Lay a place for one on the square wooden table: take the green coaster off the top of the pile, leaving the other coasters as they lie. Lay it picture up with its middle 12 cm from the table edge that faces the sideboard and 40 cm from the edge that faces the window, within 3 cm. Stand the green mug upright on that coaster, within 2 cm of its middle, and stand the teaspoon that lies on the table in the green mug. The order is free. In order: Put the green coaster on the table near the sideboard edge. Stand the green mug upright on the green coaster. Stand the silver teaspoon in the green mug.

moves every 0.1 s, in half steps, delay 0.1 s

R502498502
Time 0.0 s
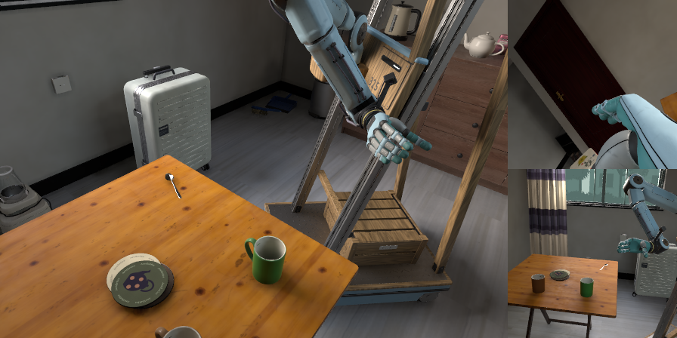C535 R589589399560513421426472439096t515488623i521606624m504606625r487607622l472604602e519520456

Rt500499499i500502499
Rt500492497i500509496m500505498r500503499
Rt498485492i500517490m500513493r500510495l499505497
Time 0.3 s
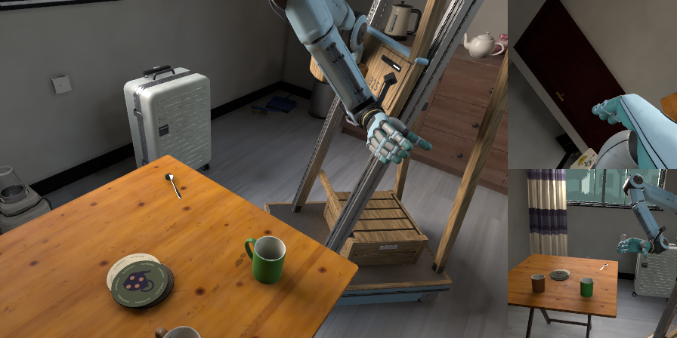C535 R589589399560513421426472439096t515488623i521606624m504606625r487607622l472604602e519520456

Rt499480487i500522484m500520486r500516490l499511492
Rt501483486i500518486m500515488r500517488l498518484
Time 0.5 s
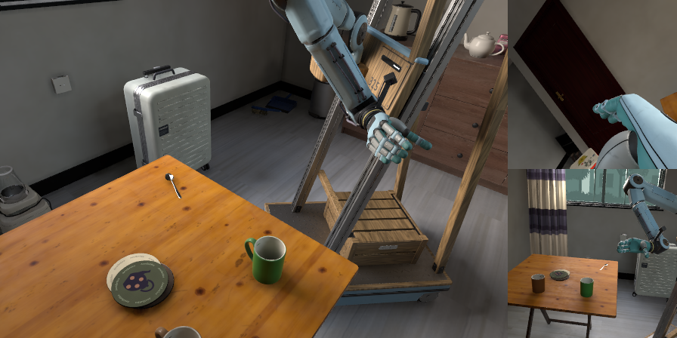C535 R589589399560513421426472439096t515481620i521611622m504611623r487610620l472605602e519520456

Rt500490491i500511490m500510491r500511491l499514487
Rt501496495i500505495m500506495r500507493
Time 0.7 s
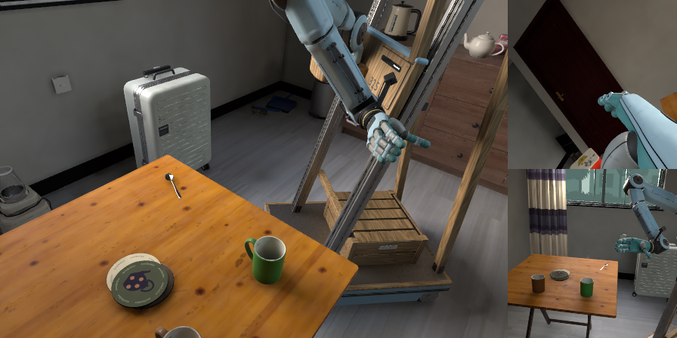C535 R589589399560513421426472439096t514468611i521625612m504624614r487621613l471615595e519520456

Rr500506495l499504495
R500498500i500498501m500501500r500502498l500501499
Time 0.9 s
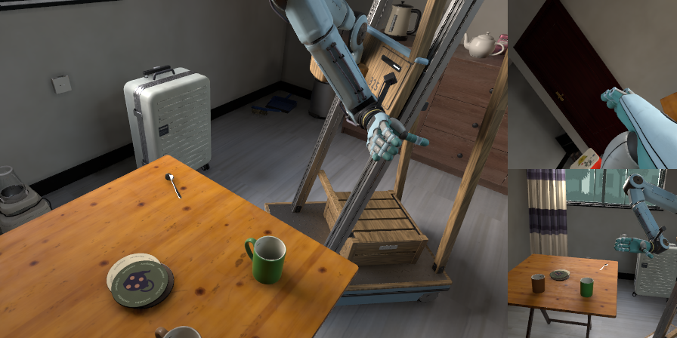C535 R589589399560513421426472439096t515464607i521630608m504628610r487626608l470622587e519520456

R484504498501502508500m501500500r500500501
R459514492504504518500t500504503i500495503m500498501
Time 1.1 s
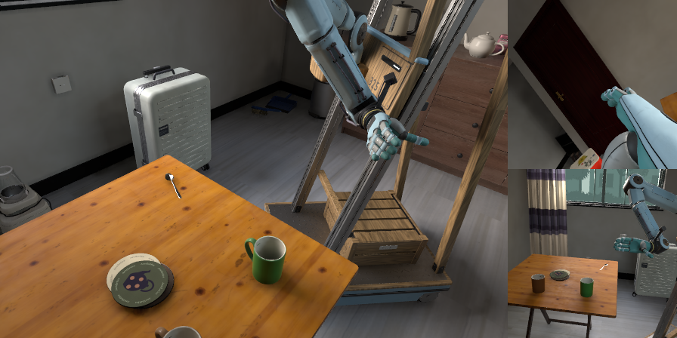C535 R589589399560513421426472439096t515464607i521630608m504630609r487630606l470623586e519520456

R426526485507508533500t500501501i500498501m500498501r500499501
R395536481513512545500t500502502i500498502
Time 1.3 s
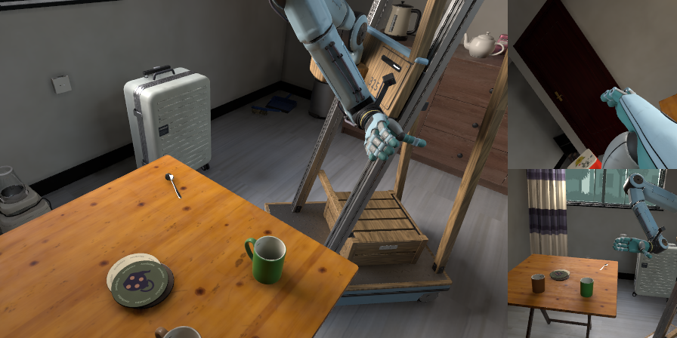C535 R587590399559516421427470439096t515465607i521628609m504629610r487629607l470623586e518519457

R375542477515516553500t500507505i500496503m500497502
R367546474518518554500t500500501i500501500m500500501
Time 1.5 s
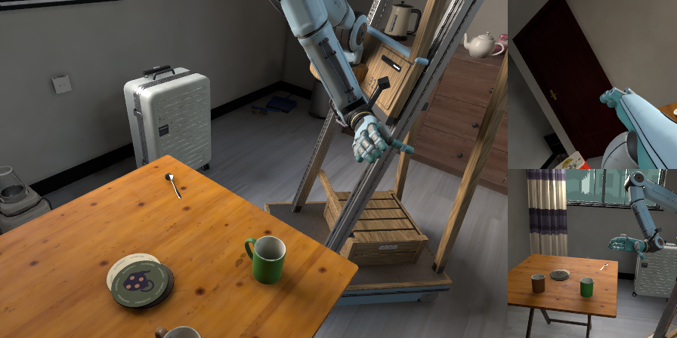C535 R579593397555525420429463440096t515466608i521626610m504627610r487628607l470623586e517515459

R367548474522520554500
R367550474523522550500i500503498e510468515
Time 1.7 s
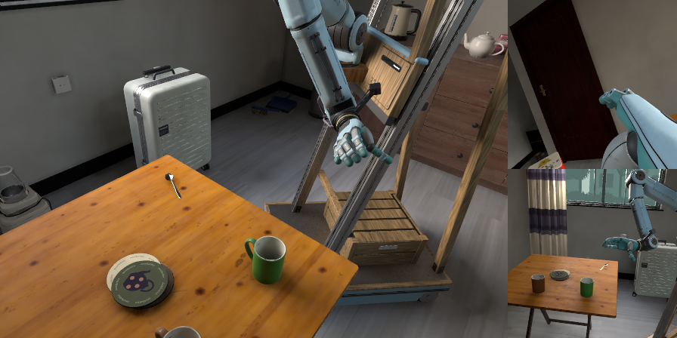C535 R567598394546537419433455442096t515470611i521624612m504626611r487628607l470623586e516511462

R367552474527524547500
R368556471529526543500
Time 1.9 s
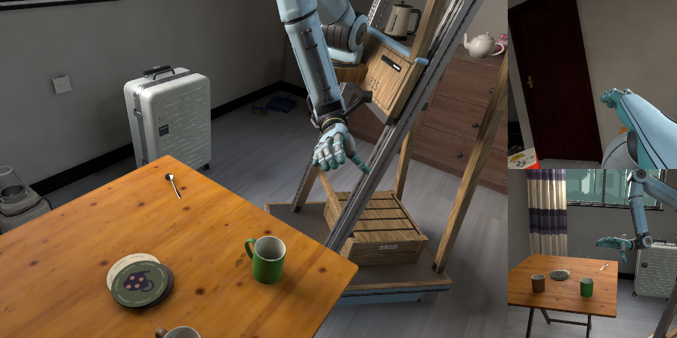C535 R555602392534548419437448442096t515467610i521627610m504627611r487628607l470623586e516509464

R370560471530528539500
R372562471534528537500
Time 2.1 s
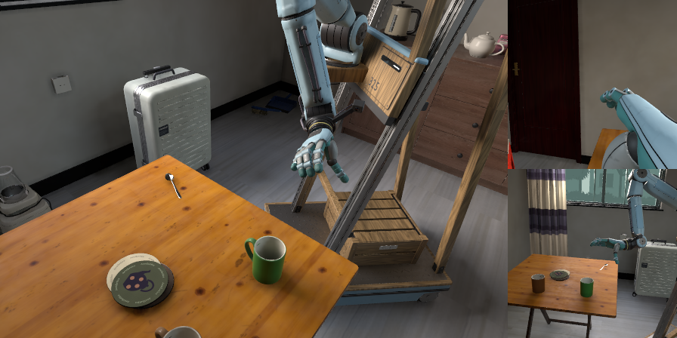C535 R543608390522558422439445442096t516466609i521627610m504627611r487628607l470623586e517507465

R372562471536528535500
R372562469540528532500
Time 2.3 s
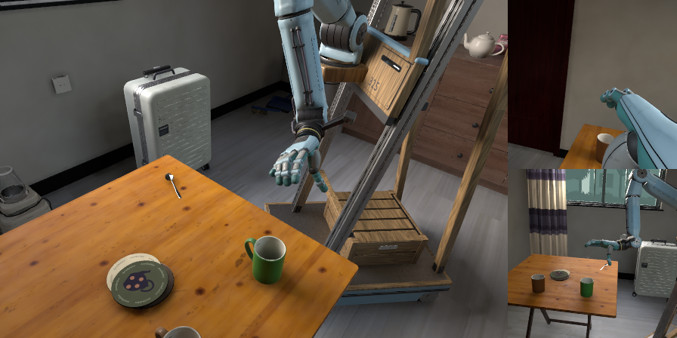C535 R532614387509567426441444442096t516466609i521627610m504627611r487628607l470623586e518507464

R372564469541530528500
R372564467545530526500
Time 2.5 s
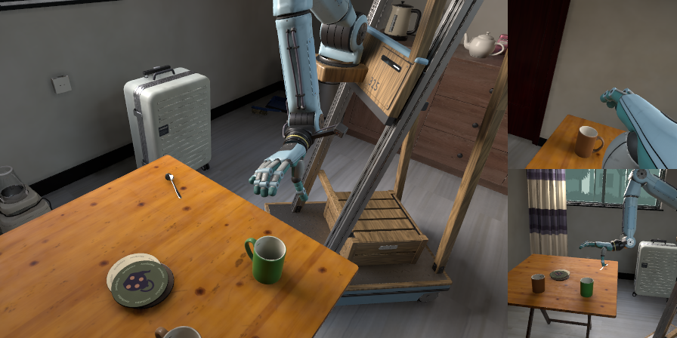C535 R520619385496575434441445441096t516466609i521627610m504627611r487628607l470623586e519508462

R372564467549528523500
R374566467551526523500
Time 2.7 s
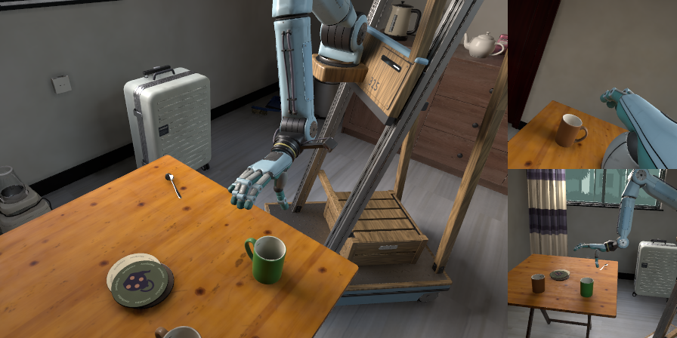C535 R508626382485582445440448439096t516466609i521627610m504627611r487628607l470623586e521509460

R374570467554526521500
R374572467556524518500
